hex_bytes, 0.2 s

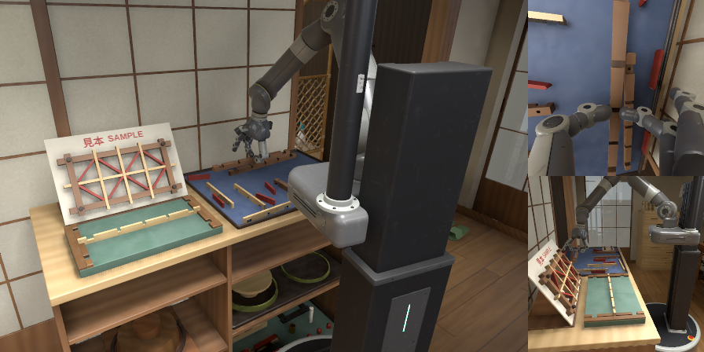R -28 555 1421, -11 98 16, -55 -20 81, 10, tips 0 -18 158, 30 97 175, 0 15 160, -30 97 175. Base. Camera 1432, 1 41 91, 100 -3 0

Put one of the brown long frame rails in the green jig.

9646F9700800800800FFF8008008008008008008008008008007F17FF800800800
